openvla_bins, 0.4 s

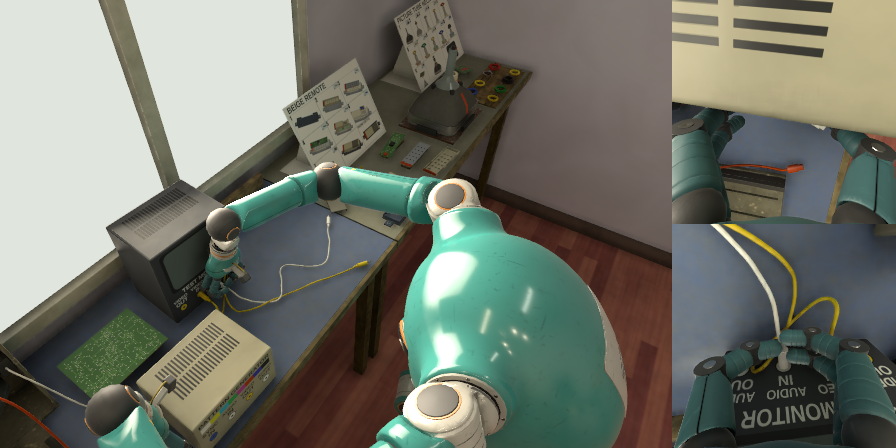R -277 160 1162, -17 67 72, -60 51 -62, 0, tips 0 -11 130, 12 4 129, -12 9 131. L -326 392 895, 1 50 86, 84 46 -28, 90, tips 0 54 145, 12 -53 147, -12 -53 147. Base. Camera 967, 0 -71 -71

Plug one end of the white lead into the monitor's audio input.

126 127 130 128 128 128 6 128 114 135 128 142 133 128 142 133 128 128 128 128 125 125 182 128 128 128 128 128 128 128 128 128 128 128 128
